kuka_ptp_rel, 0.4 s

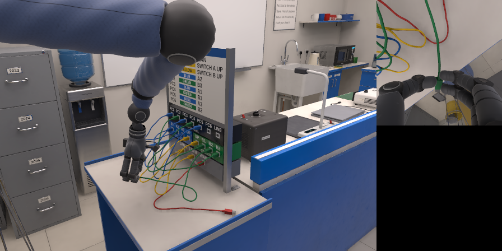R joints 84 42 -115 117 -61 -9 -59, 562 -166 918, -11 12 -99, -75 -66 0, 6, tips 0 -17 159, 15 10 161, -15 14 161. Torso joints 906. Base. Camera 182 -1051 1464, 55 76 -34, 80 -59 -2

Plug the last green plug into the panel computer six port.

PTP_REL {A1 1.80, A2 1.81, A3 2.87, A4 1.61, A5 -2.21, A6 -2.16, A7 26.90}
GRIP(0.0)
SET_thumb({thumb_x 0.0, thumb_y 1.0, thumb_z 0.2})
SET_index({index_x 0.0, index_y -1.2, index_z 0.2})
